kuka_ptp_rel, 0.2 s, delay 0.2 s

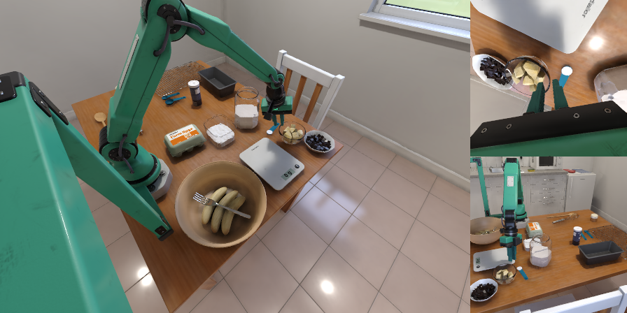R joints 16 34 95 33 -52, 544 -153 839, 30 -9 -95, -55 80 -25, 17. Camera 29 -463 1330, 41 47 -79, 76 -65 0

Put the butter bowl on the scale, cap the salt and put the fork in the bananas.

PTP_REL {A1 -0.07, A2 2.25, A3 -0.76, A4 -1.50, A5 0.07}
